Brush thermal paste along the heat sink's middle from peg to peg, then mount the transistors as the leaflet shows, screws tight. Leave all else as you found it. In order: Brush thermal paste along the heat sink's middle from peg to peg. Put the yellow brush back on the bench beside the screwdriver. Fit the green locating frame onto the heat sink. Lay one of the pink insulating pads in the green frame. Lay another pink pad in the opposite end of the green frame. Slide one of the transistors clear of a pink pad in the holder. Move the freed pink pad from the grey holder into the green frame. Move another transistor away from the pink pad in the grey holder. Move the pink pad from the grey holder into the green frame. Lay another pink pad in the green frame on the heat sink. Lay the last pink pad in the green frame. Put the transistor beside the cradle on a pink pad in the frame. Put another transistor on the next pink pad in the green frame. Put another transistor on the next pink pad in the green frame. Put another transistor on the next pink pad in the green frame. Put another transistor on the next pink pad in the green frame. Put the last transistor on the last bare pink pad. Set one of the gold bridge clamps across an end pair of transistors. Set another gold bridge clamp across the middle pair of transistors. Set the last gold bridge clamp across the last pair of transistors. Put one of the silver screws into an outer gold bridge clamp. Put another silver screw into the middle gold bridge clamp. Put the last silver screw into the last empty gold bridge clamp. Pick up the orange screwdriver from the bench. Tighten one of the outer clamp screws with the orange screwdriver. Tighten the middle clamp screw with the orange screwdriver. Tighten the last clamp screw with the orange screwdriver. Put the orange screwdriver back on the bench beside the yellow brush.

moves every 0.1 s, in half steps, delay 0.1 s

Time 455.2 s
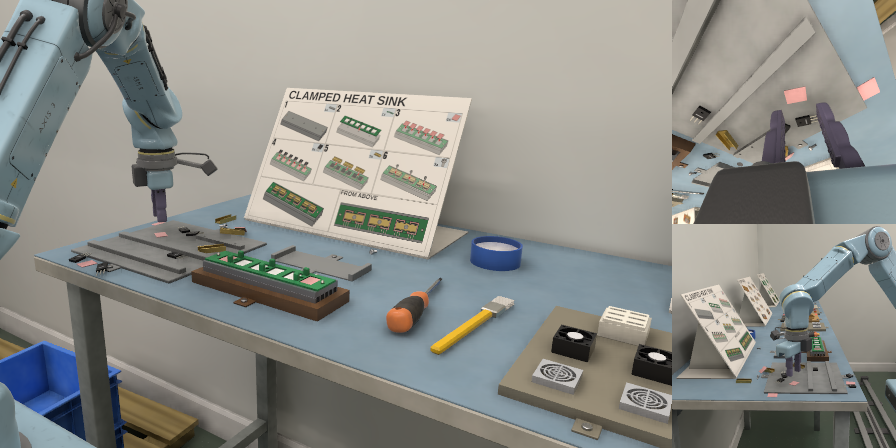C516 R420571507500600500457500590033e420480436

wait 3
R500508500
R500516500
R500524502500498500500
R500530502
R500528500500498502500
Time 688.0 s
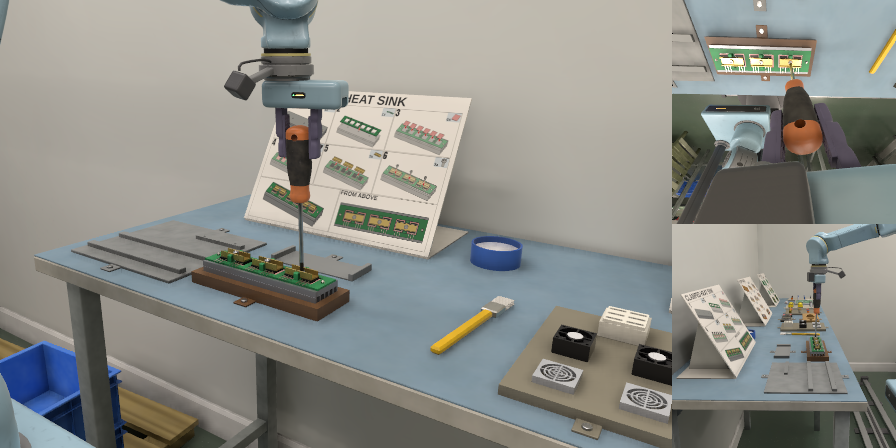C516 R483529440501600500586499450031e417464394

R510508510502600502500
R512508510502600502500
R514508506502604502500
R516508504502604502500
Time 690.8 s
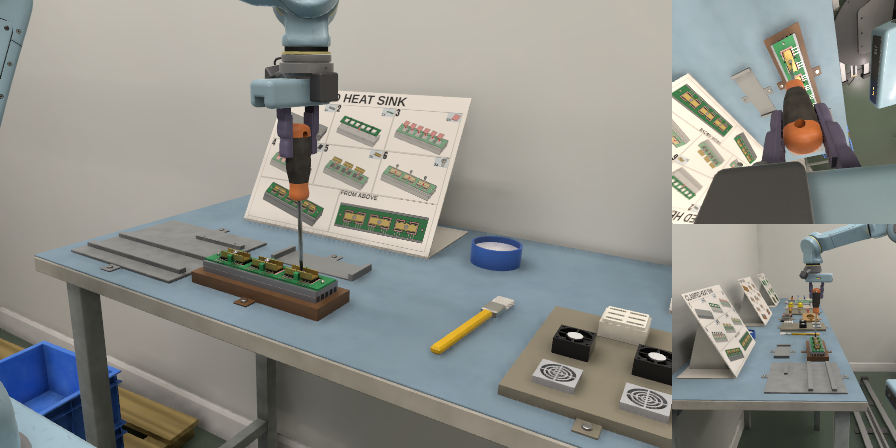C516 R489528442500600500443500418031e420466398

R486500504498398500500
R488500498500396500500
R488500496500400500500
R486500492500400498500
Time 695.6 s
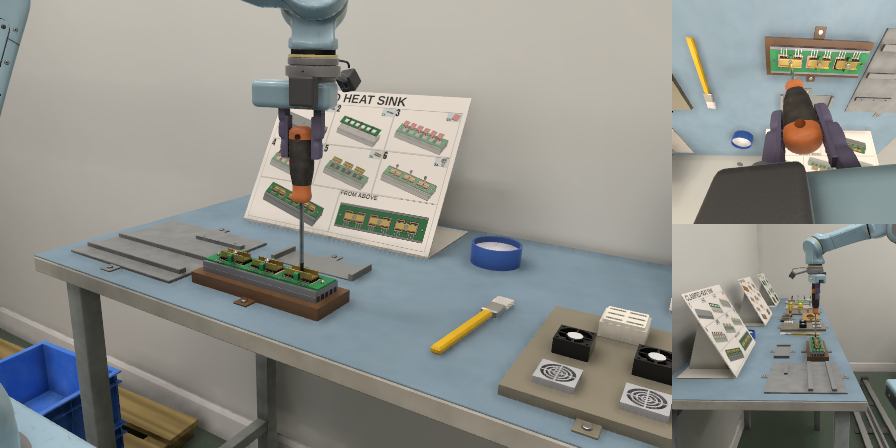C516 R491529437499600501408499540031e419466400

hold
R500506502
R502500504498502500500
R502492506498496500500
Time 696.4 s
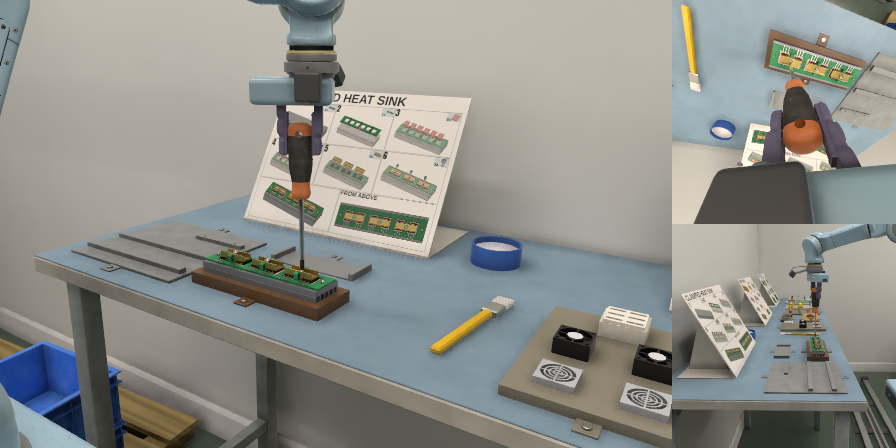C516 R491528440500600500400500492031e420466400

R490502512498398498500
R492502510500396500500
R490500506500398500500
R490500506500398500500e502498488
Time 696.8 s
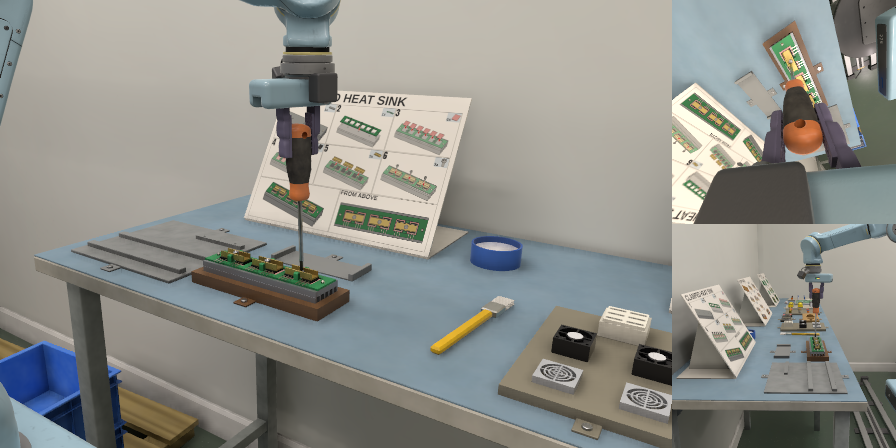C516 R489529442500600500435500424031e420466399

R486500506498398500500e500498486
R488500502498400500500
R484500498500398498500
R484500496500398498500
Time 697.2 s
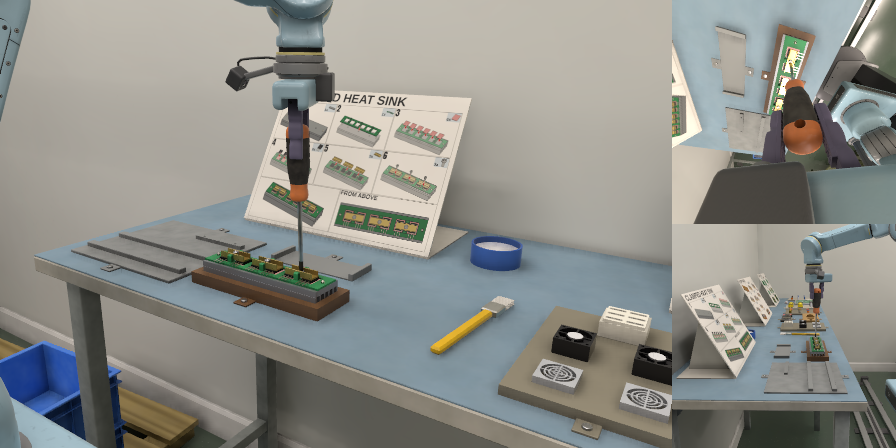C516 R486529442500600500506500400031e419465396

R490500496498398500500
R492500492498400500500
R492500490500402500500
R494498488500404500500
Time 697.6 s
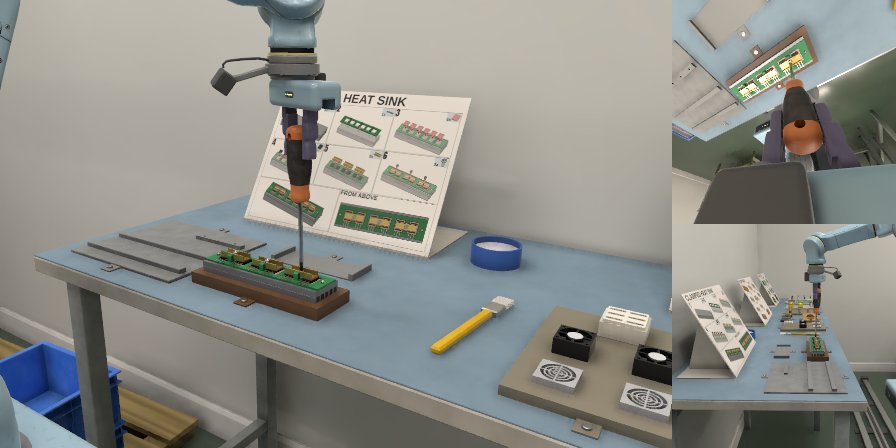C516 R484529441500600500573500432031e417464394

R498500488500402500500
R496500486500404498500
R498500488500406498500
R502500490498406500500
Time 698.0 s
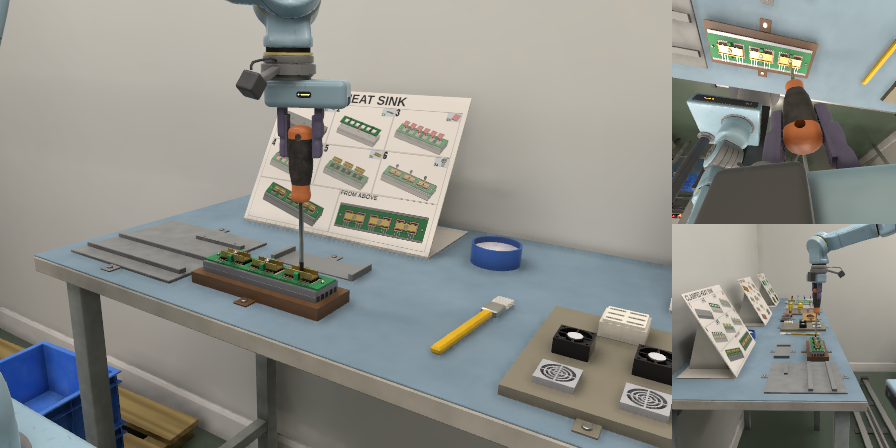C516 R483529438500600500600500498031e416464393

R506500490498406500500
R504500488500406498500
R506500490500404498500
R512500490500404500500
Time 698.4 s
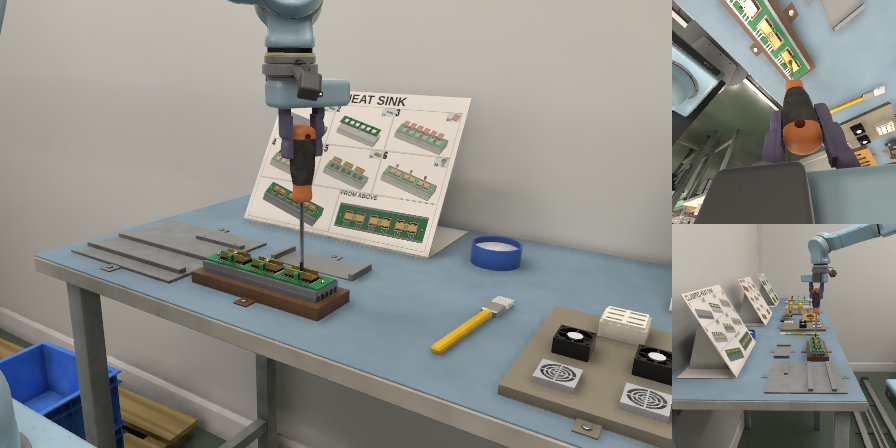C516 R484529436500600500576500565031e417464391

R512500496498404500500
R514500498498404500500
R510504496500436500500
R504510496e508502492
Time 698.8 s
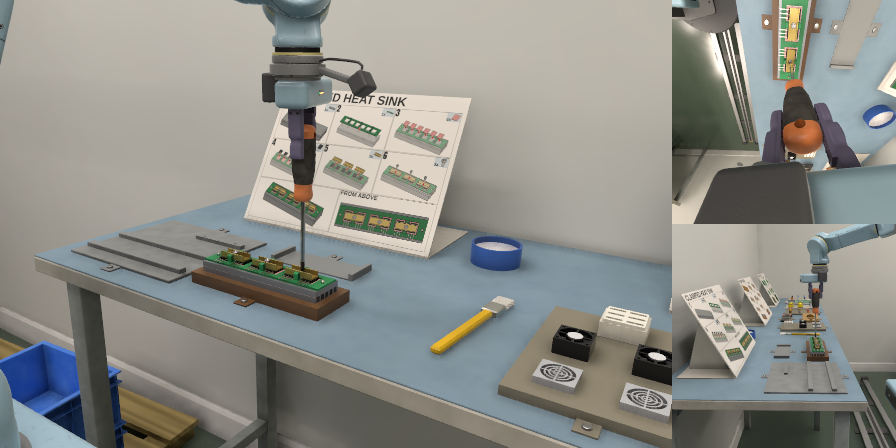C516 R487529435499600500523500597031e419464391

R494510500500528498500
R490510504498572500500
R488510506498590500500
R488508504500584500500
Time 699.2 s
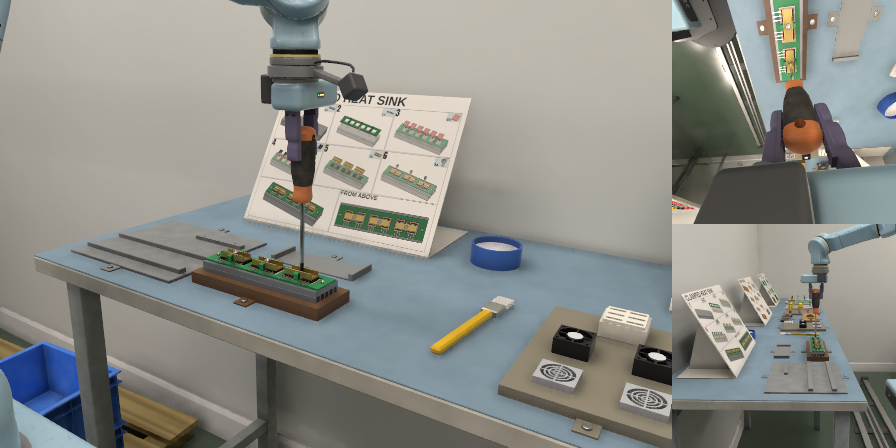C516 R485529435500600501560499580031e418464391

R490508506500578500500
R494508508500578502500
R494508510500576502500
R496508510500574502500
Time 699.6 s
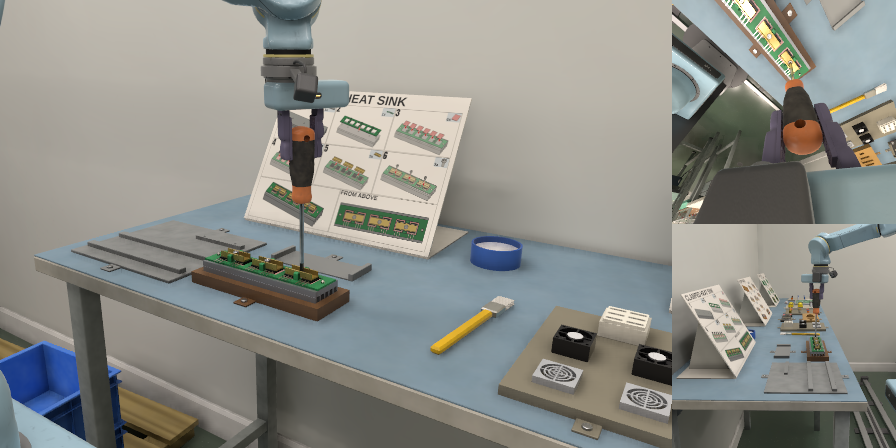C516 R484529437501600500594499535031e416464392

R498508510500576502500
R500508512500576502500
R500508512500576502500
R502508510502576502500
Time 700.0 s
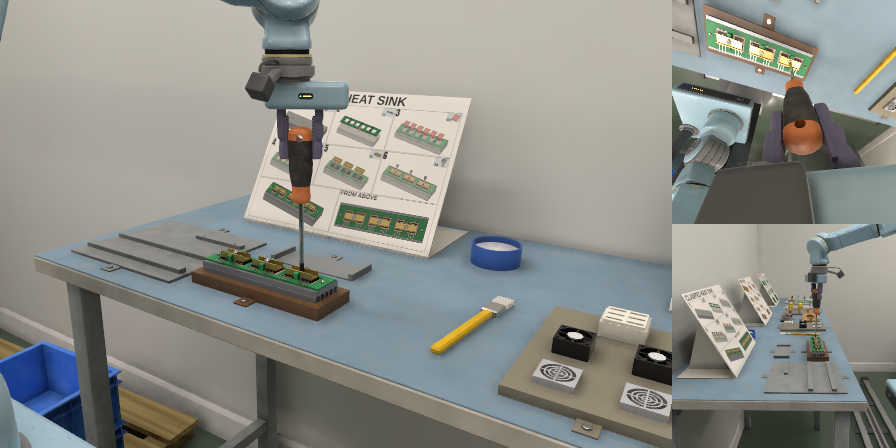C516 R483529439501600500598499480031e417464393

R504508510502576502500
R502508510502576500500
R504508512500576500500
R506508508502576500500
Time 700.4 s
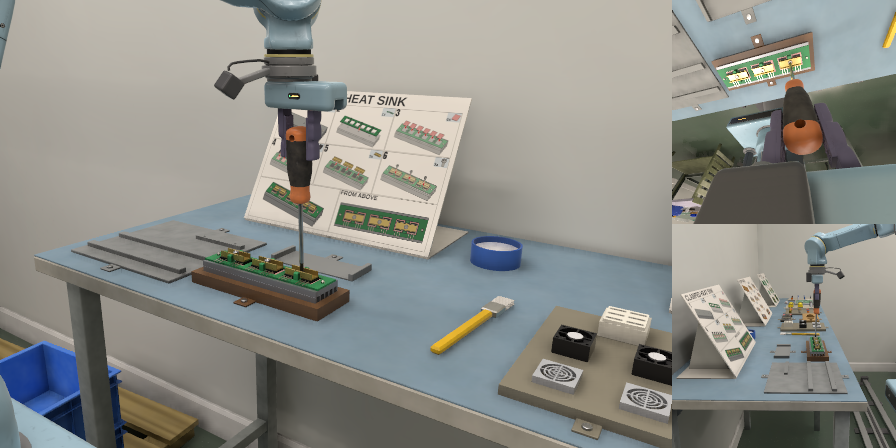C516 R484529441501600499572499431031e417464395

R510508508502574502500
R510508506502576502500
R508508506502576500500
R510508504502576500500
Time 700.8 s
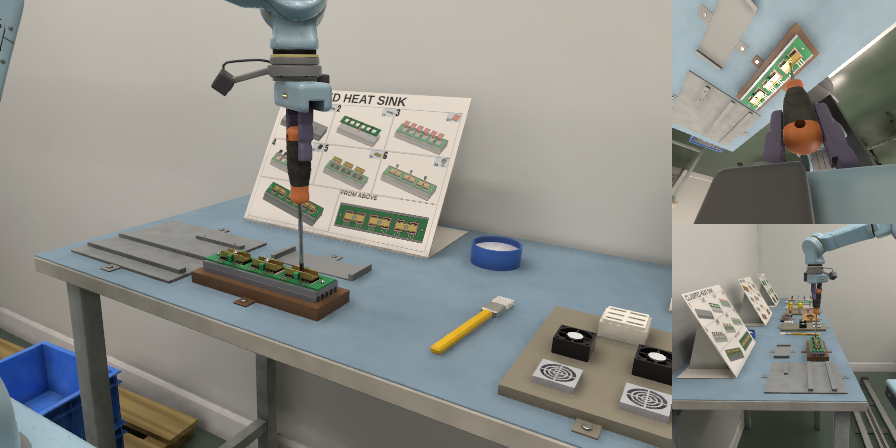C516 R486529442500600499525499403031e419465397

R510508502502576500500
R510508502502576500500
R512508500502576500500
R514508498502576502500
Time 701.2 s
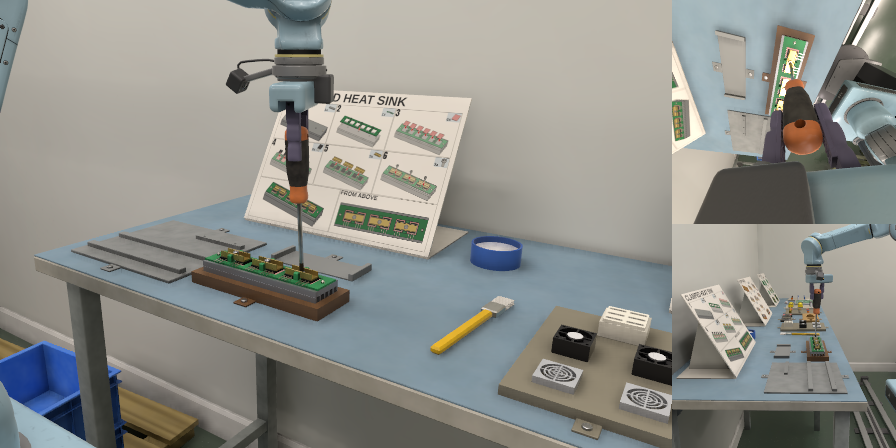C516 R488529442500600499470499404031e420466398

R512508496502578500500
R508506494502578498500
R510508496500568500500
R508508498500548500500
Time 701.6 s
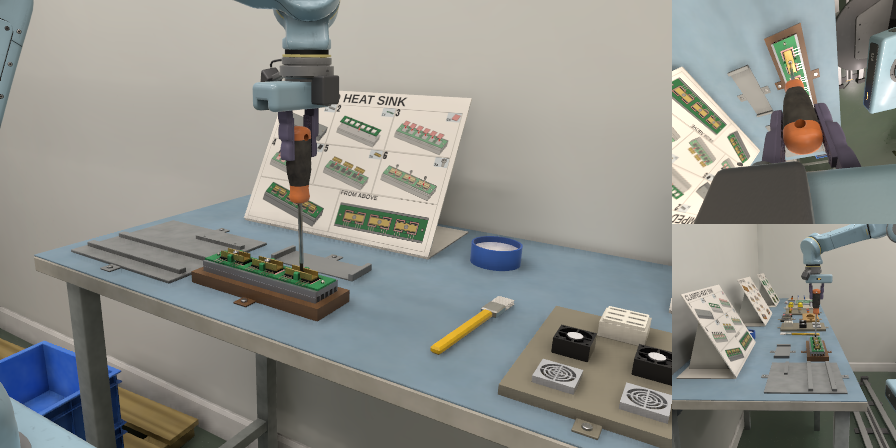C516 R490529441500600500426499433031e420466400

R502506498500534498500
R502506498500528498500
R506508498500526500500
R504506496502528500500
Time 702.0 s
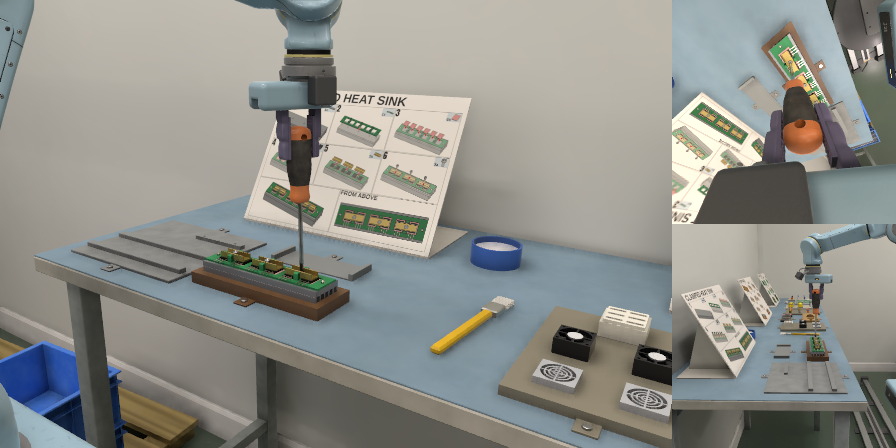C516 R490529441499600499414499450031e421466400

R502506494502528498500
R502506498500528498500
R500500500500494500500
hold
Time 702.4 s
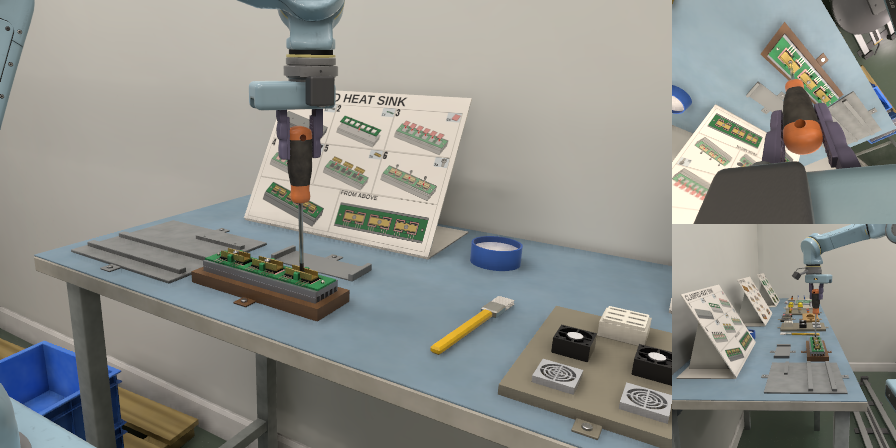C516 R490529441499600500409499458031e420466400

hold
hold
hold
R502502498500522500500
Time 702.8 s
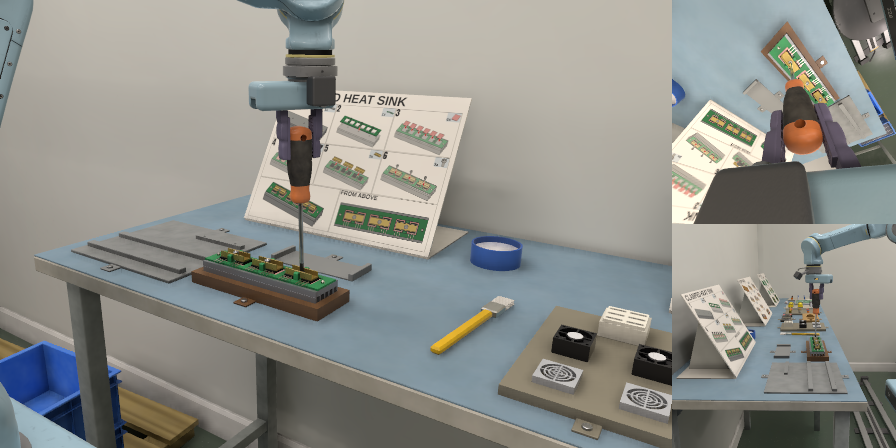C516 R490529440500600500410500456031e420466400

R502504496500544500500
R502504494500550500500
R502504494500552500500
R504506494500554502500
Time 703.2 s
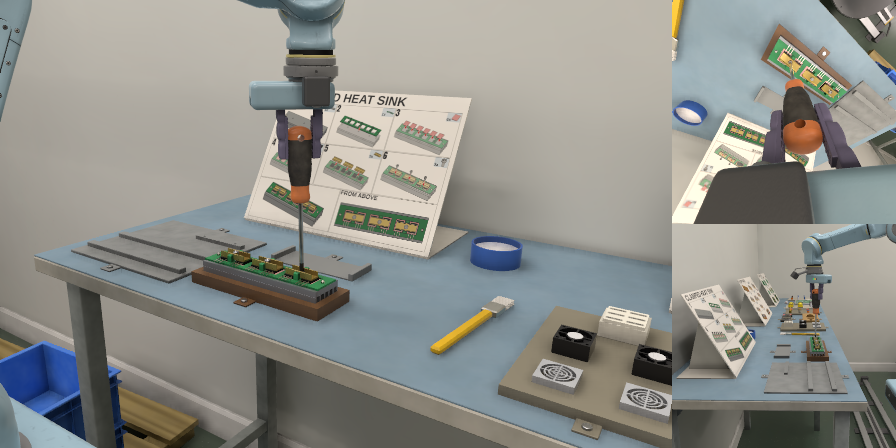C516 R491529439500600500401500488031e420466400

R504506494500552502500
R500504496500542500500
R498504496500528498500
R500504498500522500500
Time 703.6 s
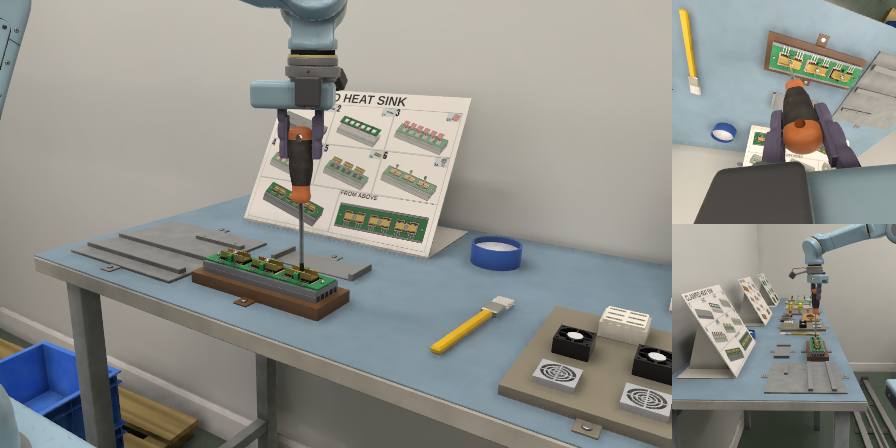C516 R491529438500600500401500517031e419466400

R500504498500520500500
R500504498500520500500
R500504498500520500500
R500504498500520500500
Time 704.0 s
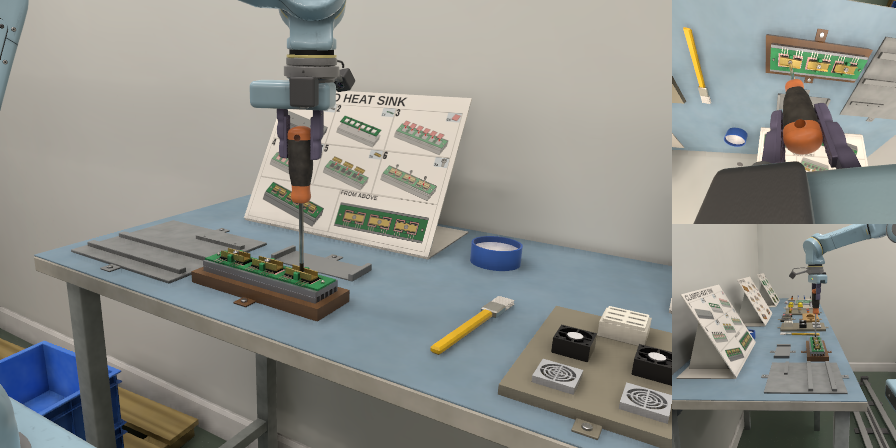C516 R491529438499600500404499529031e419466400

R500504498500520500500
R500504498500522500500
R500504498500522500500
R500504498500520500500
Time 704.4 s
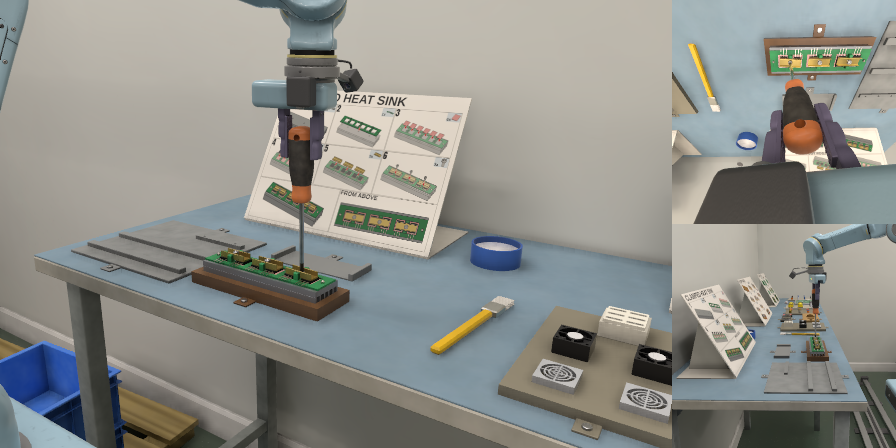C516 R491529437499600500409499541031e419466400

R500504498500520500500
R500504498500518500500
R500504498500514500500
R500504500500512500500
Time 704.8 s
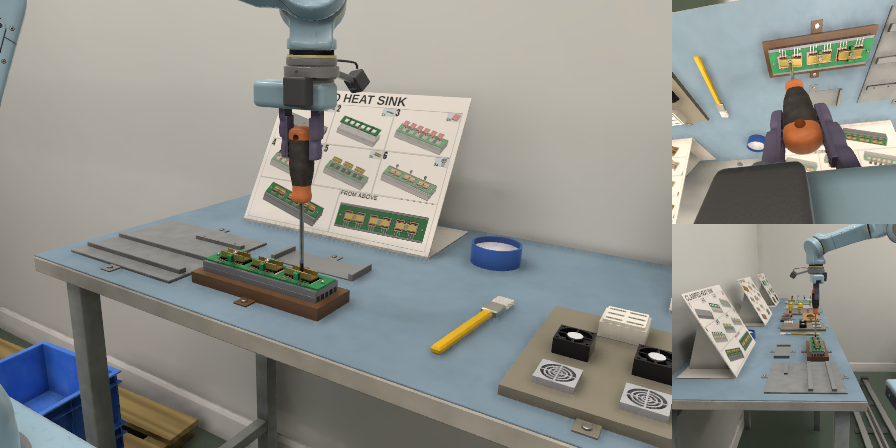C516 R491529437499600501413499550031e418466400

R500504498500514500500
R496504498500514498500
R500504500500512500500
hold
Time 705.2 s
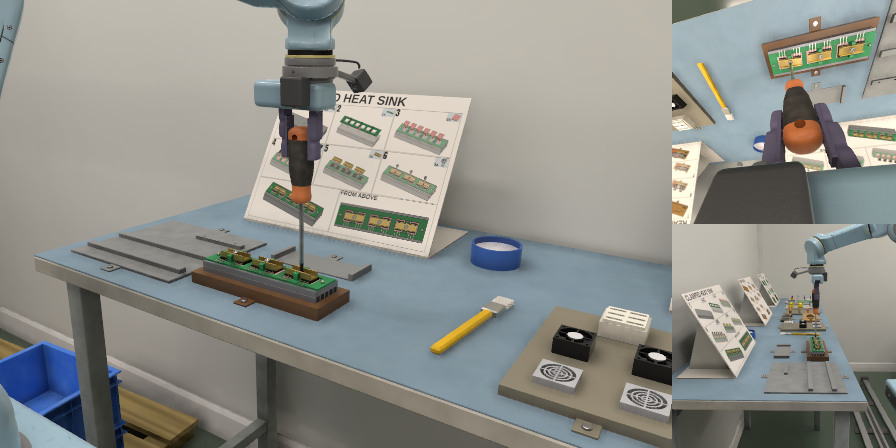C516 R490529437500600500417499556031e418465400

R500504500500506500500
R498504500
hold
R500504500500502500500
